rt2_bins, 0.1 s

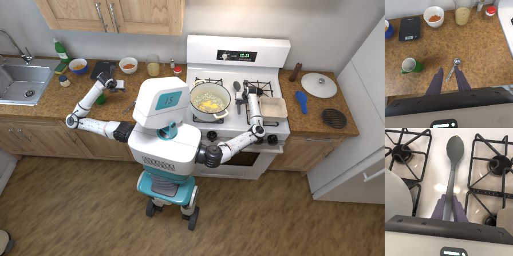R 672 -315 950, 37 19 -91, 25 -96 -9, 23. L 381 447 1131, 48 13 -87, 26 -97 0, 36. Base. Camera -464 -267 2216, 54 14 -83, 29 -96 2

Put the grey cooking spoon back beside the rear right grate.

0 128 128 124 128 128 128 253 128 128 128 128 128 128 184 128 128 128
